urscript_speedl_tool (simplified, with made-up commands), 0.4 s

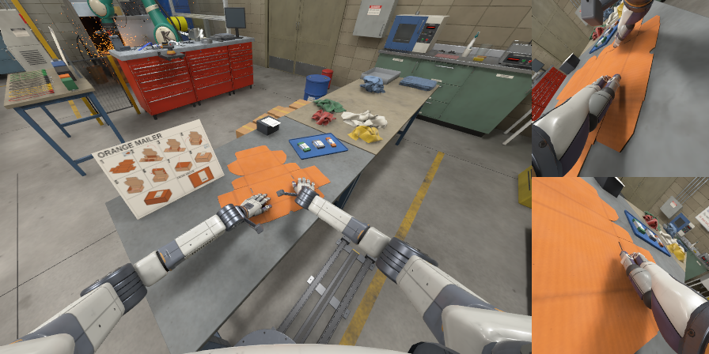R 167 690 548, 4 98 17, 20 -17 96, 31, tips 55 104 74, 27 144 95, 6 156 99, -17 146 97, -40 123 85. L -40 690 440, 9 98 15, -48 17 -86, 31, tips 56 -104 74, 28 -144 95, 3 -156 98, -18 -146 96, -39 -120 89. Base. Head -2 45. Camera 1459, 0 70 71, 100 0 0

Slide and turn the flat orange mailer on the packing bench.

right: speedl(in_tool([-0.099, -0.006, 0.001, 0.00, 0.05, -0.32]), a=5)
right: rq_move(214)
right: set_thumb([0.000, 0.000, 0.000])
right: set_index([0.000, 0.004, 0.001])
right: set_middle([-0.005, -0.006, 0.006])
right: set_ring([0.000, -0.003, 0.001])
right: set_little([0.000, 0.000, 0.000])
left: speedl(in_tool([0.160, 0.020, -0.002, 0.00, -0.05, -0.20]), a=5)
left: rq_move(211)
left: set_thumb([0.000, 0.000, 0.000])
left: set_index([-0.005, 0.002, 0.007])
left: set_middle([0.001, 0.003, 0.002])
left: set_ring([0.003, 0.003, 0.004])
left: set_little([0.000, 0.000, 0.000])
set_base([0.000, 0.000, 0.000])
set_head([0.00, 0.00])
